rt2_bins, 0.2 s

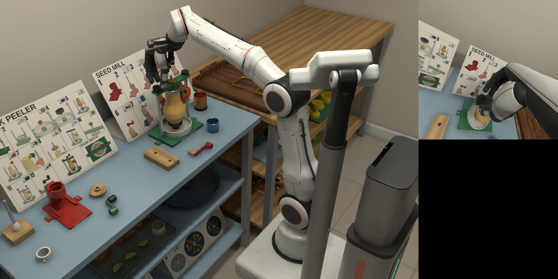R 699 -43 264, 5 7 -100, 97 -26 3, 36, tips 21 37 177, 33 95 178, 9 95 178, -14 57 93, -30 55 84. Base. Camera -325 853 985, 53 -60 -59, -77 -64 -4

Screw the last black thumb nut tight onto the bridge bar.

0 129 130 128 126 130 155 187 128 128 128 128 128 128 128 128 128 128 128 128 128 128 128 128 128 128
